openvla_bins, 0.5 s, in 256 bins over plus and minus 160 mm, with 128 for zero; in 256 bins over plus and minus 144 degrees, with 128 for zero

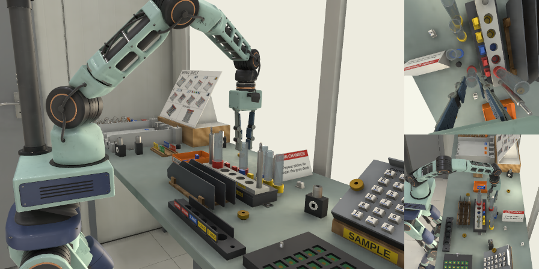R 143 31 1093, 0 98 21, -87 10 -49, 30. Base. Camera 383, 0 -98 -21

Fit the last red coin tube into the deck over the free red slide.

121 91 108 128 128 128 47 128 128 128
